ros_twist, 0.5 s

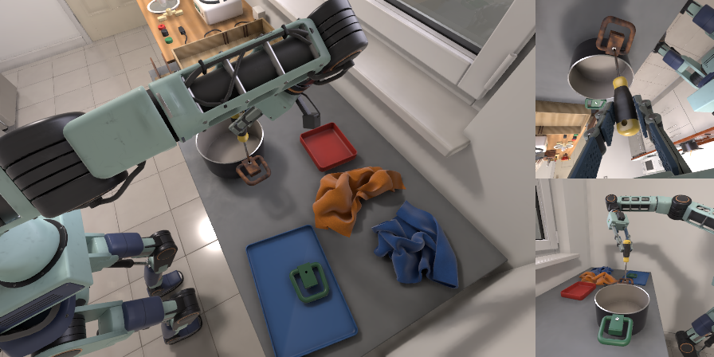R 562 -16 268, -36 52 -78, -82 -57 0, 32. Base. Camera 436 -413 680, 20 49 -85, 87 -49 -7

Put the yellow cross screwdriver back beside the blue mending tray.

twist: {linear: {x: -0.025, y: -0.017, z: 0.065}, angular: {x: -0.19, y: 0.03, z: -0.06}}
gripper: {position: 0.000}
cmd_vel: {linear: {x: 0.000, y: 0.000}, angular: {z: 0.000}}
